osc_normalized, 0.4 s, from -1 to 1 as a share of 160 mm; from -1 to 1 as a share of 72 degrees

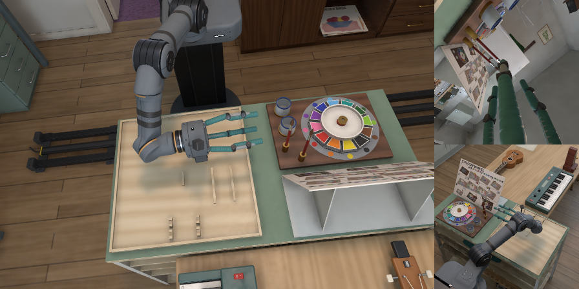R 618 164 176, -6 100 1, -100 -6 0, 70. Base. Camera 1062 66 880, -50 -1 -87, 9 99 -7

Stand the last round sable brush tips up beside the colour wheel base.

done
